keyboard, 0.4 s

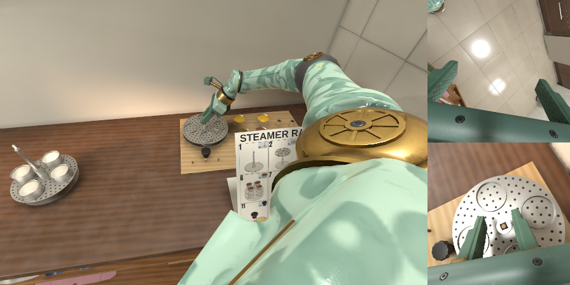R -38 511 640, -61 79 6, 11 0 99, 36. L -372 282 -64, -13 86 -50, -56 -48 -68, 110. Base. Head -53 46. Camera 610, 0 72 70, 100 0 0

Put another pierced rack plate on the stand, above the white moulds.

R> f13 w2
